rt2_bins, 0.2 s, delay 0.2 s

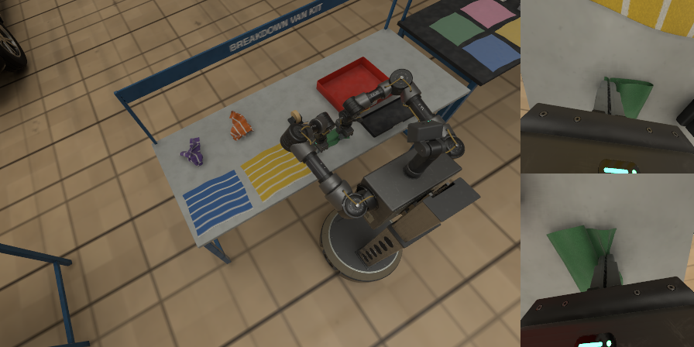R 495 -60 18, 0 0 -100, -100 3 0, 2. L 494 109 13, 0 0 -100, 100 3 0, 2. Base. Camera -134 696 1407, 43 -15 -89, -48 -87 -9

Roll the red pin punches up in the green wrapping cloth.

0 129 128 132 127 113 129 244 128 129 132 127 119 130 243 128 128 128
